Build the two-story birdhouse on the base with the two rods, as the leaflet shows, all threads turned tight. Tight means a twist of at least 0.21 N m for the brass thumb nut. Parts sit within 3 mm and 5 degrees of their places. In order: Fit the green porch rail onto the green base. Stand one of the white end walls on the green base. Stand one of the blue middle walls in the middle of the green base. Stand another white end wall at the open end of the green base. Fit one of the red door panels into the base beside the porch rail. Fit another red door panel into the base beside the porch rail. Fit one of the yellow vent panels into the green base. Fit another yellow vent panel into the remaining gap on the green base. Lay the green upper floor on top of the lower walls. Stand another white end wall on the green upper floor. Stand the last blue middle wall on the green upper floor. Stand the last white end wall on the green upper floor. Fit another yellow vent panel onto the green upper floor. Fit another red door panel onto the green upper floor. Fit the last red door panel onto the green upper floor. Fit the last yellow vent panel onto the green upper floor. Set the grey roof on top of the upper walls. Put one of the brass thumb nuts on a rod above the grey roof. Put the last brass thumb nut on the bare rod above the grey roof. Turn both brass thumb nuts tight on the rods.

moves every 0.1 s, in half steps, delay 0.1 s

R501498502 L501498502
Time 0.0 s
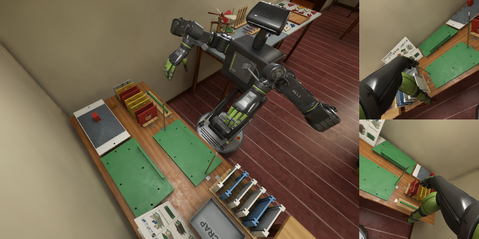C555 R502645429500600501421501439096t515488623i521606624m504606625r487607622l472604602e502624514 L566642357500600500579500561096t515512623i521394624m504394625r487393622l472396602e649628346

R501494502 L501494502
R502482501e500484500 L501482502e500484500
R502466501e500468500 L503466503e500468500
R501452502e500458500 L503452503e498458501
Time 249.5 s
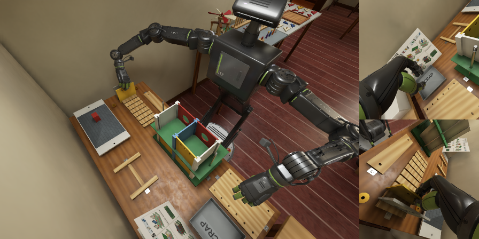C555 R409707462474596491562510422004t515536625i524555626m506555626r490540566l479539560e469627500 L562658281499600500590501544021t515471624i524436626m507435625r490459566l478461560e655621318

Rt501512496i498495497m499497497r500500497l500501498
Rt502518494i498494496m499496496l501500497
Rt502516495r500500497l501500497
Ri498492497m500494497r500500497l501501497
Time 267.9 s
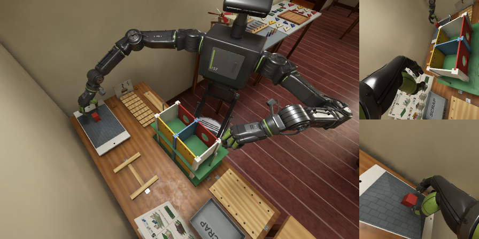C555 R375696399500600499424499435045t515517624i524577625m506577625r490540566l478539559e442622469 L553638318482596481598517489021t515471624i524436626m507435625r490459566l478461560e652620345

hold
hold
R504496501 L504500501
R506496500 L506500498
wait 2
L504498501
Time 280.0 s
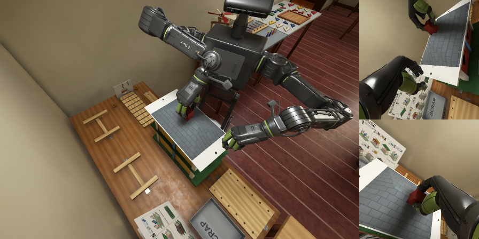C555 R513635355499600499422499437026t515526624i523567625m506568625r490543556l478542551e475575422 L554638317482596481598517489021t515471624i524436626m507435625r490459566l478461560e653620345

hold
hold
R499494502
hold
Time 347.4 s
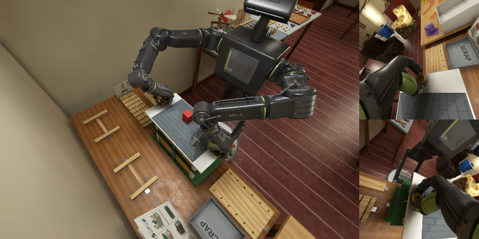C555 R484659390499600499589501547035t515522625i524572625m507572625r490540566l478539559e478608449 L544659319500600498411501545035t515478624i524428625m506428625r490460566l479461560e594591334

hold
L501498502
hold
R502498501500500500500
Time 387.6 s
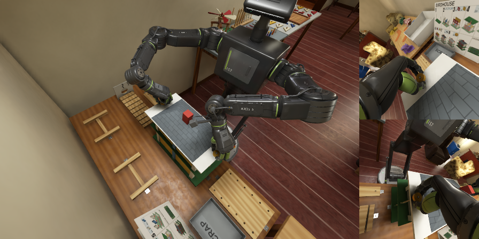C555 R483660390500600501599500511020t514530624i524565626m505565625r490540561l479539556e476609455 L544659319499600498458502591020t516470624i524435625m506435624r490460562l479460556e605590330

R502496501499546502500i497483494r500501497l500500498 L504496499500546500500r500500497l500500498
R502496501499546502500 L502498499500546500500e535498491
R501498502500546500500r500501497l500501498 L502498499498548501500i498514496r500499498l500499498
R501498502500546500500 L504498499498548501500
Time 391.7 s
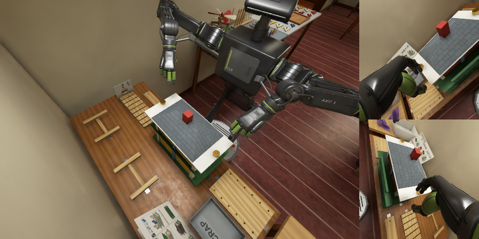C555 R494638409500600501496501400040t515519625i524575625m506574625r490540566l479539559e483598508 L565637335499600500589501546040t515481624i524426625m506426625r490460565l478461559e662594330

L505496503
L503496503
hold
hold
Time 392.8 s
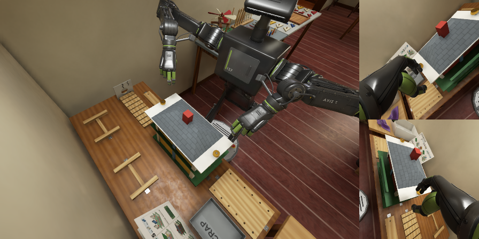C555 R494638409500600501496501400040t515519625i524575625m506574625r490540566l479539559e483598508 L566637335499600501589500546040t515481624i524426625m506426625r490460566l478461559e663594330

done
